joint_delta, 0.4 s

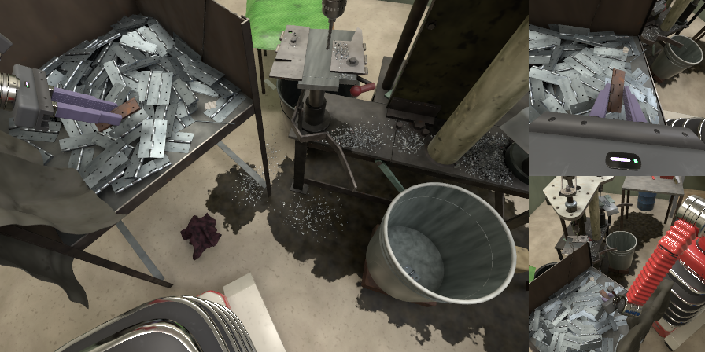R joints -4 61 85 124 -55 132, 642 -140 663, -1 -68 -73, -100 -5 6, 30. Camera 104 -286 1147, 44 -15 -89, -44 -89 -7

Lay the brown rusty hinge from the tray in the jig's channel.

R530429640424551503470
